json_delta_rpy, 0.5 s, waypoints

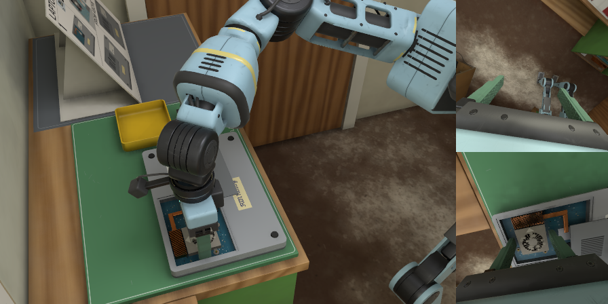R 607 -317 36, 0 1 -100, -32 -95 -1, 67. L 351 326 200, 0 0 -100, 0 -100 0, 110. Base. Camera 840 121 716, -40 -59 -70, -81 58 -2

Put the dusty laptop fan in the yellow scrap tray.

{"right": {"position": {"x": -0.1, "y": 0.1, "z": 0.4}, "rotation": {"roll": 0.3, "pitch": -0.3, "yaw": 0.1}, "grip": 0.40}, "left": {"rotation": {"roll": 0.0, "pitch": -0.1, "yaw": 0.0}}, "base": {"forward": -0.4, "left": 0.2, "turn_left": 0.0}}
